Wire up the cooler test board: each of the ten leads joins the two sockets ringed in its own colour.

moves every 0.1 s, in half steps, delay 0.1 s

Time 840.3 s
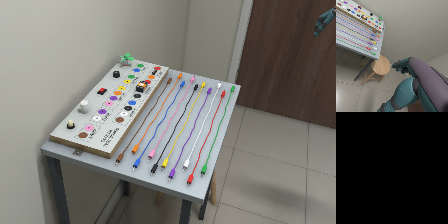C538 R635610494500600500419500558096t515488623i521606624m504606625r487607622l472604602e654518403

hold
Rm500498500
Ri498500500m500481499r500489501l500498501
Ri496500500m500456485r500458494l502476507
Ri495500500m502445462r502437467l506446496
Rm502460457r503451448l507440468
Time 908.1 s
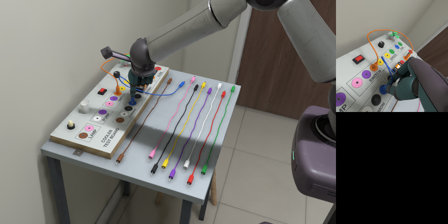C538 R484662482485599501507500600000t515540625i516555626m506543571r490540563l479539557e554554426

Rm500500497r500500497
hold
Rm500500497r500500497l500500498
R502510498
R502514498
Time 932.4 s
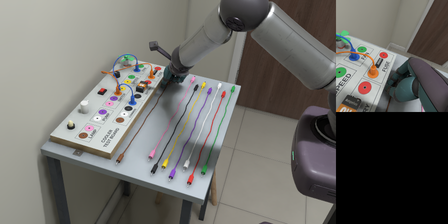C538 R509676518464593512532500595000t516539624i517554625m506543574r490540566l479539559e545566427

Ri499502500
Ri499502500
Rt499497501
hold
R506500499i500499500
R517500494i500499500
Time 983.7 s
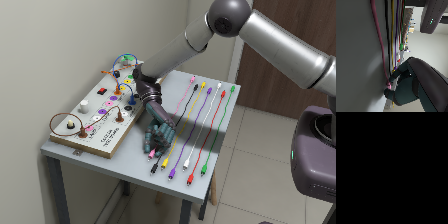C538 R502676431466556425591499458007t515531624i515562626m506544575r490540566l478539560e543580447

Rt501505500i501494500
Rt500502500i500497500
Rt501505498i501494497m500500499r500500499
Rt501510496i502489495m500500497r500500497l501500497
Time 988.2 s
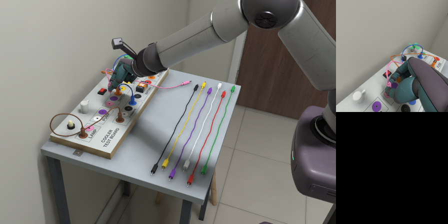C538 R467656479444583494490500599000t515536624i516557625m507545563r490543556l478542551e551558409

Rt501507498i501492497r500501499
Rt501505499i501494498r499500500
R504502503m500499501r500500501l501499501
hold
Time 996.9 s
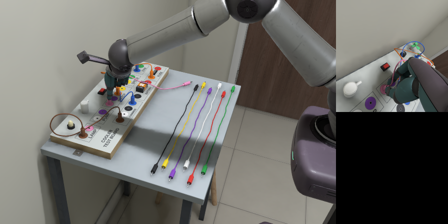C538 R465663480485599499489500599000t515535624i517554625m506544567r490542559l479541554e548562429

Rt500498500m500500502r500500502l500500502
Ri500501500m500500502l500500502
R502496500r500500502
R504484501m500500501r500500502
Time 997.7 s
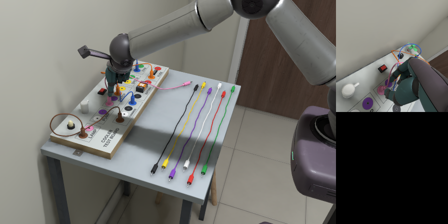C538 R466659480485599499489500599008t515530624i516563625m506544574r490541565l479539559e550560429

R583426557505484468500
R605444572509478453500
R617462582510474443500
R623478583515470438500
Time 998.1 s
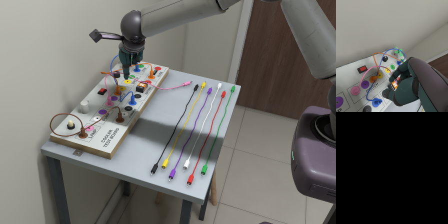C538 R480647489503600502481499598008t515530624i516563625m507543574r490540566l479539559e558552433

R625490583518470436500e519490523
R625504581522468434500e510496516
R623514581526468435500e501504510
R620528578530468436500
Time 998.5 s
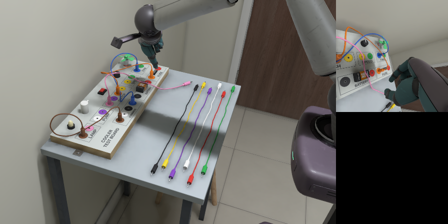C538 R501645504536592515464499593008t515530624i516563625m507543574r490540566l479539559e562549436

R616542574531468438500
R607564568533468440500
R594584558532470446500
R570600543526478459500
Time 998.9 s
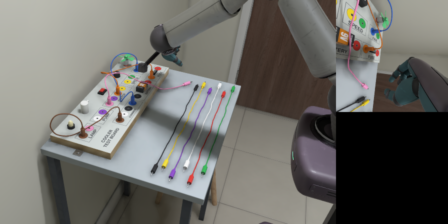C538 R520652517560570539447499585008t515530624i516563625m507543574r490540566l479539559e559552436

R547604527518486476500
R524592514510492489500
R513574506
R506546501e478534509
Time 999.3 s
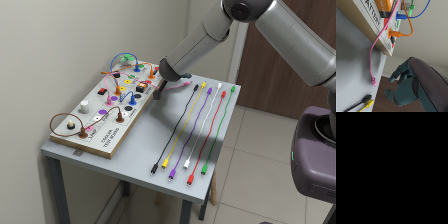C538 R528667522566556550440499580008t515530624i516563625m507543574r490540566l479539559e548564434

R502522500500500500500
R502508498
hold
hold
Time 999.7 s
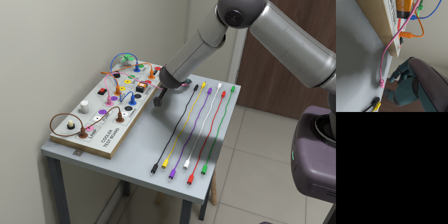C538 R528672522566556551440499580008t515530624i516563625m507543574r490540566l479539559e545568435

R502498500
R500500500
R500506500
R498510500
R500514500
R500514500
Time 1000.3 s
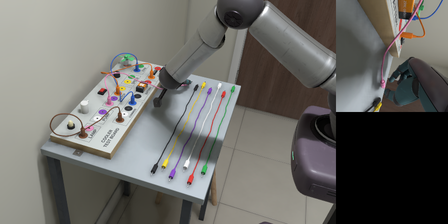C538 R528672522566556551440499580008t515530624i516563625m507543574r490540566l479539559e545569435

R502514500
R502514500
R502514500
R502514500
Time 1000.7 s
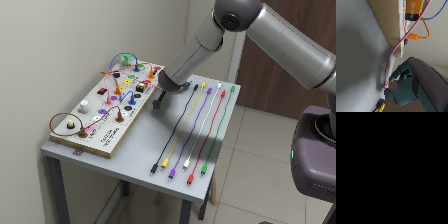C538 R528675522566556551440499580008t515530624i516563625m507543574r490540566l479539559e544571435

hold
hold
Rt501501500
Rt501505499i500495499m500500499r500500499l500500499
R502500500t501509498i501491498m500500497r500500497l500500497
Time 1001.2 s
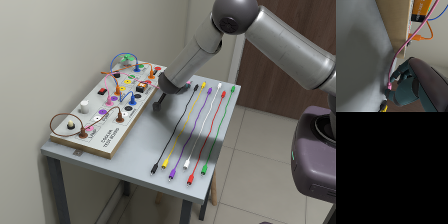C538 R528676522566556551440498580008t514530624i515563625m507543574r490540566l479539559e543572435

Rt502510497i502490497l501500497
Rt501508498i501492498m500500497r500500497
Rm500500497r500500497l501501497
Ri501493498m500500497
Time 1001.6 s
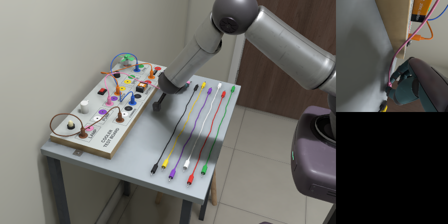C538 R528676522566556551440498580000t515536623i516559624m507544571r490540563l479539557e543572435

Rt501507498i501492497m500500497r500500497l500500498
Rt501505499i501494498m500500497r499500497l500500498
Rt501507499i501492498m500500497
Rt501510497i502489497m500500497r500501498l500501498
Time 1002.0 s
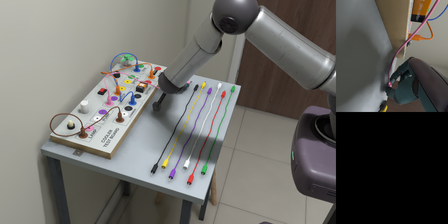C538 R528676522566556551440498580000t515536623i516558624m507544567r490540559l479539553e543572435

R504498501500502500500i502489496m500500497
Rt501512496i502487496m500501498l500501499
Rm500501498r499501499l500501499
R502500500t501508498i501492498
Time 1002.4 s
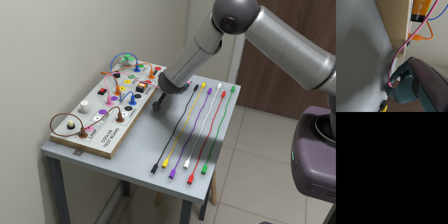C538 R528676522566556550440498580000t515537623i516558625m507544564r490541557l479541552e543572435

Rt501504499i501496498r499501499
R502498500m500500501r500501500l500500501
R502486500m500500502r500501501
R502470500
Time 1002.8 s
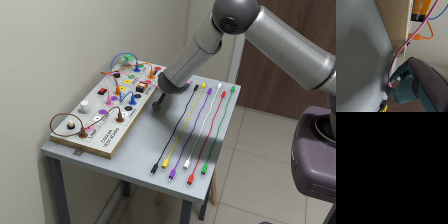C538 R528676522566556550440498580001t515536624i516558625m507545563r490542556l478541551e543572436

R500442498
R499418496
R486394486495504507500
R472376472490508515500
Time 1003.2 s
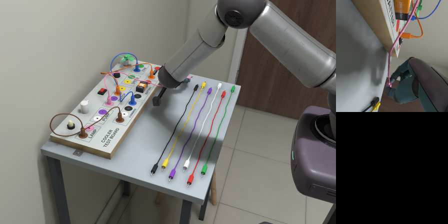C538 R528671522566556550440499580001t515536624i516559625m507545564r490543557l478541552e546567434

R452376453479516529500
R435386434473522543500t501505499i501494499
R421406420468528552500i501495499
R412426410467530558500i500495499
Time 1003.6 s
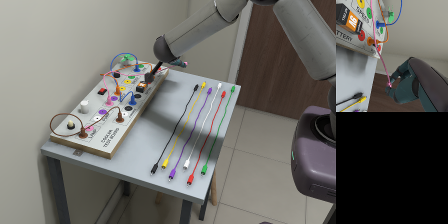C538 R521651515561568540446498584001t515536624i516559625m507545564r490543557l478541552e557552433

R407444405469530562500i500494498e542464502
R405458403470530564500i500495498
R405468401474530565500
R404476399476530565500
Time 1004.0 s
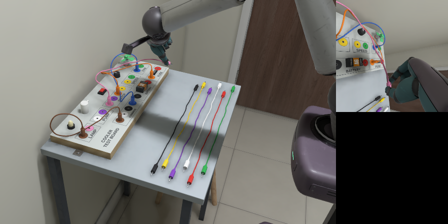C538 R505641499539590518462498592001t515536624i516559625m507545564r490543557l478541552e565545433

R404484395480530566500i501495499
R402490395482530566500
R405500393486530567500
R405508393488530567500
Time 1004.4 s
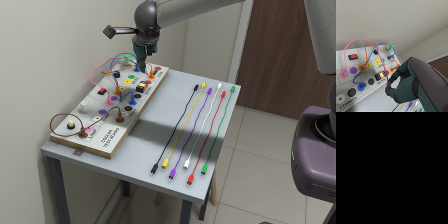C538 R488638481505600502479499598001t515536624i516559625m507545564r490543557l478541552e567543428

R405518391492530568500
R405528391494528568500
R409544393497526562500e450548404
R413562402500524557500e440568398
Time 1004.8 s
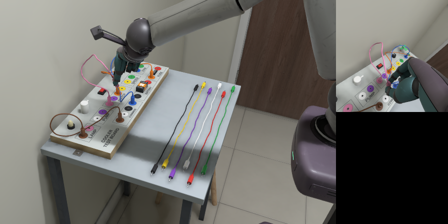C538 R471641464468595499495499600001t515536624i516559625m507545564r490543557l478541552e563545417

R431578423500518540500
R453588447500510524500t500506498i500493498l501500501
R474582472i500494498
R490570488i501494498
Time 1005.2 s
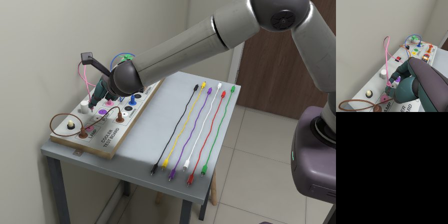C538 R458650450446584503506500600001t515536624i516559625m507545564r490543557l478541552e554556403

R498546498
hold
hold
hold
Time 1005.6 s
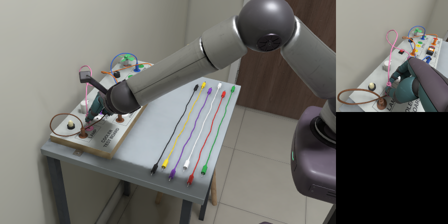C538 R455661448444583504507500600000t515536624i516559625m507545564r490543558l478541553e550563399

hold
hold
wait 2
R502500500t501507498i501493498
R504502499502500500500l500500499
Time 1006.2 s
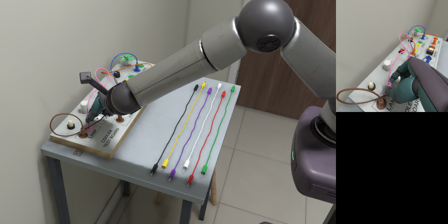C538 R456661448444583504507500600000t515536624i516559625m507545564r490543558l478541553e549563399

R504504499
R505506497504500501500
R504506499
R502506498
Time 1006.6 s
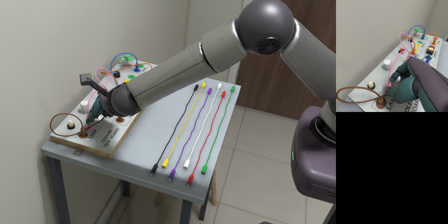C538 R456662448444583504507499600000t515536624i516559625m507545564r490543557l478541552e549564398

R502506500
R502508500
R502510500
R504510501
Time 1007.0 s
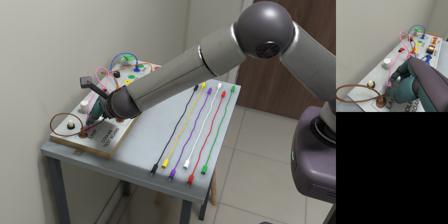C538 R456664447444583505507498600000t515536624i516559625m507545564r490543557l478541552e549565397

R504512501i501492498m500500499r500500499
R502514500t501509497i502490497
R502512500t501511496i502489496
Rt501512496i502487495m500500499l500501499
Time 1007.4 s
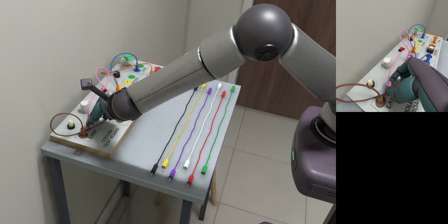C538 R456665448444582506507498600000t516536624i516558625m507545564r490543557l478541552e548566396

Rt501514495i502485494r500501499
Rt501516495i502484494
hold
hold
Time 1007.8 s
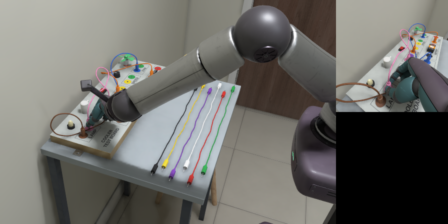C538 R456665448444583506507498600000t516537624i516558625m507545563r490543556l478542551e548566396

hold
R502502500t500512496i502487496m499500502r500499501l501499501
Rt500503498i501496498m499500504r500498503l501499502
R502500502499500496500t499495500i500503500m500500506r500496507l501497506
R498494502497500481500t499494500i499504500m500499509r500498508l500498505
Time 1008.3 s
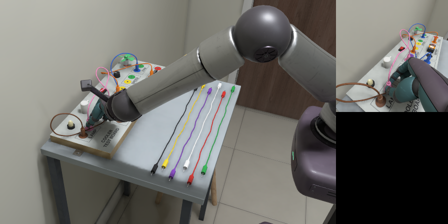C538 R456665447444583506507498600000t516537624i516558625m506545564r490543557l478542551e548566396

R495486503497500467500t499494501i499504501l500499503
R491476505495500455500t499497500m500499504r500501503l500500502
R493474505493500448500m500500502
R491476503492500446500t500501500r500500501l501500502
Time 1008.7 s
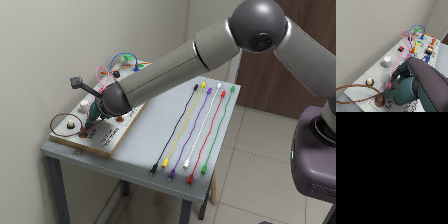C538 R455664448456590505507498600008t515530624i515563626m506543573r490540565l478539557e547565404

R493478503491500450500i500499499
R495484503493500465500l500500502
R500492502497500479500l500500501
R502496500
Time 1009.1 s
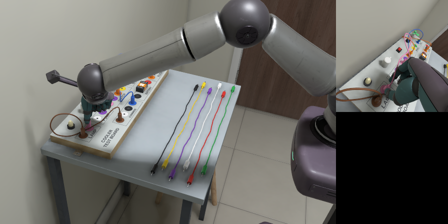C538 R455661448482598501507500600007t515531624i515562625m506543574r490540566l479539559e543569414

hold
hold
hold
Rt500504500i500497500
R504498503
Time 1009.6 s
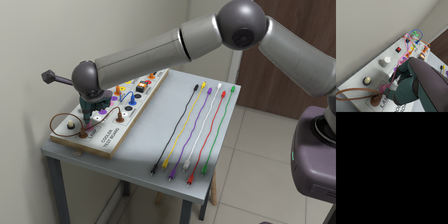C538 R455661448486599501507500600006t515532624i515562625m506544575r490540566l479539560e542570414

Rt500504500i500497500
Rt500504500i500497500
R502498502t500504500i500497500
Rt500504500i500496500
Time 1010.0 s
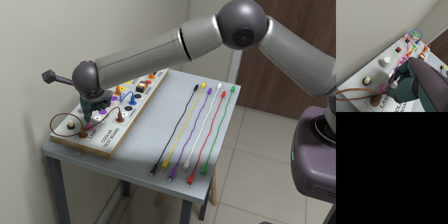C538 R455661448486599501507500600000t515537624i516558625m506544575r490540566l479539560e542570414

Rt500504500i500496500
Rt500499500i501496500
Rt500504499
Rt500509497i501492497m500500498r500500498l500500498
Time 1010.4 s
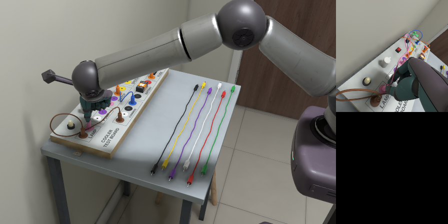C538 R455661448486599501507500600000t515538625i516555626m506544575r490540566l479539560e542570414

Rt501514496i502489496m500500497r500500497l501500497
Rm500500497r500500497
Rt501513496i502489496m500500497r500500497l501501497
Rm500500497r500500497
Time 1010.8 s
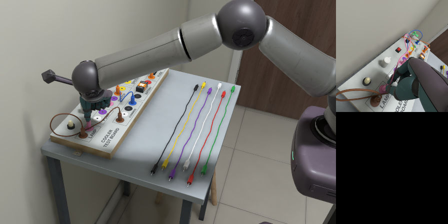C538 R455661448486599501507500600000t515540625i517555626m506544571r490540563l479539557e542570414

Rt501509497i501491497m500500497r500500497l500500498
Rt500506498i500494498m500500497r500500497l500500498
R504502501m500500497r500501498
R504510501l500501499
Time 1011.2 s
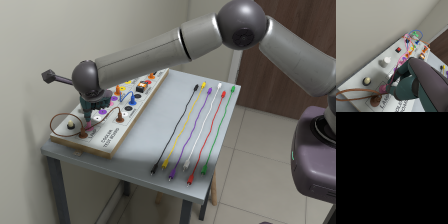C538 R455661448486599501507500600000t515539625i516555626m506544568r490540559l479540554e542570414

R502514500r500502500
Rt501508498i501493498
Rt501509497i501492497r499501499
R504510501t501510497i502491497m500501498l500500499
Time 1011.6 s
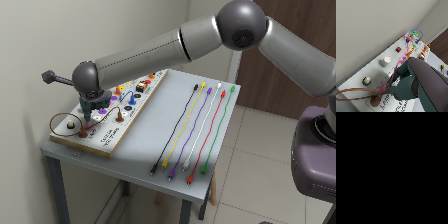C538 R455661448486599501507500600000t515540625i516555626m507544566r490542559l479541553e542571414

Rt501511496i502489496r500501498l500501498
Rt501512496i502488496m500501498r500501498
Rt501513496m500500498
R504510499
Rm500500499
R505516497
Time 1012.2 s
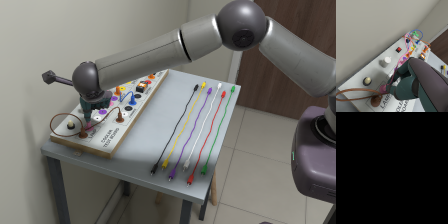C538 R455661448486599501507500600000t515540625i516555626m507545563r490543557l478542551e542571414

R504524499
R504530499
R504536499
R504540499
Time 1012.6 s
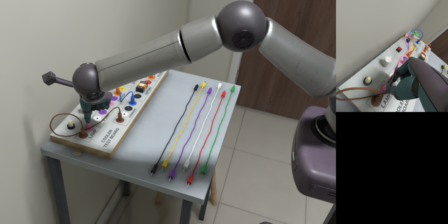C538 R455662448485599501507500600000t515540625i516555626m507545563r490543557l478542551e542571414

R504544499
hold
R502534500
R502518500
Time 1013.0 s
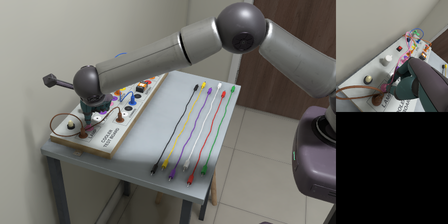C538 R455663448485599502507499600000t514540625i516555626m507545563r490543557l478542551e541572414

R504504501
R504502501
hold
hold
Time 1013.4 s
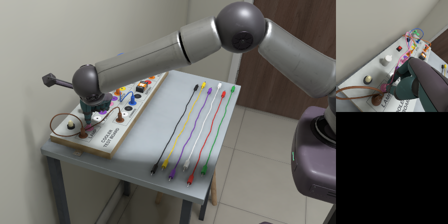C538 R455663448486599501507500600000t514540625i516555626m507545563r490543557l478542551e542572414

hold
R504498501
hold
hold
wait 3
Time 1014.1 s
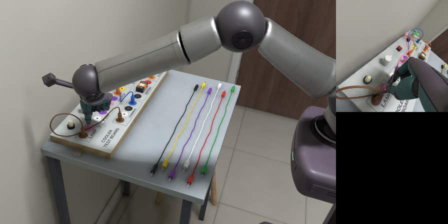C538 R455663448486599501507500600000t514540625i516555626m507545563r490543557l478542551e542571414

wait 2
Ri502487495
Rt501506497i501493497m500500502r500499502l500499501
Rt501497499i500502499m500499507r500497504l501499503
Rt501491500i499507500r500499505l500498505
Rt501490500i499508500r500499504
Rm500500502
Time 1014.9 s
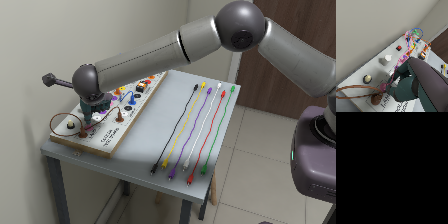C538 R455663448486599501507500600000t515537624i516558625m507544569r490541560l479540554e542571414

Rt500497500m500500502r500500502l500500502
Ri500501500m500500502r500500502l501500502
R502494502m500500502r500500502
R504484501t500501500m499500502r500500502l501500502
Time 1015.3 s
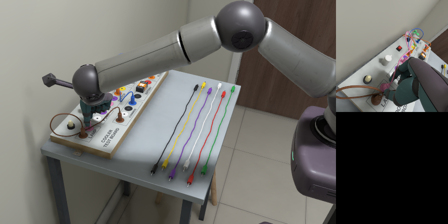C538 R455663448486599501507500600009t515530624i515564625m507544572r490540564l478539558e542571414

R508468499r500500502
R521446493500502500500i500499500m500500502
R537430485500508500500
R556426474500530500500
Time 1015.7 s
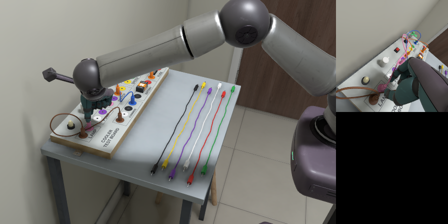C538 R456658447486599501507500600008t515531624i515563625m506544574r490540566l479539559e543569413

R570434466500554500500
R573452460500574500500
R572464462500584498500
R566476461498588498500
